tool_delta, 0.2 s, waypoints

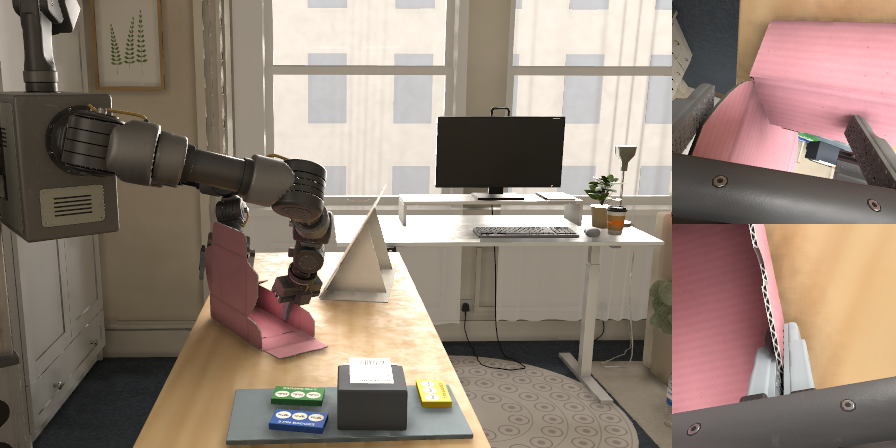R -119 576 1663, -28 87 42, 83 1 55, 3. L -284 504 1746, 1 67 -74, 98 13 14, 110. Base. Camera 603, 0 20 98, 100 0 0

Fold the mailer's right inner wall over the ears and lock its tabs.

R500501503499500501499 L509499506507510519500 B500500500
